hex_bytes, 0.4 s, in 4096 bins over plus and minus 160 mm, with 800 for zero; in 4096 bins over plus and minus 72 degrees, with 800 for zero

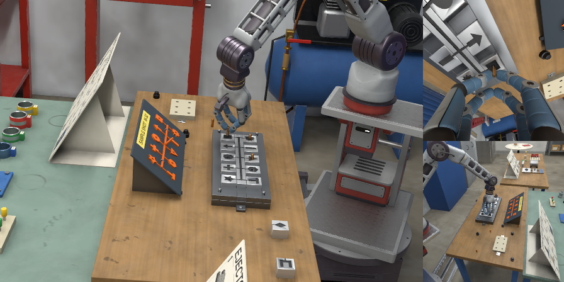R 134 885 1831, 7 95 30, -87 -9 49, 3, tips 18 -8 147, 18 12 146, -18 6 146, -18 -6 146. Base. Camera 967, 4 46 89, 100 -8 0

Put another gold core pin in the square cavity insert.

8047FF8278428077FBFFF800800800800800800800800800800800800800800800
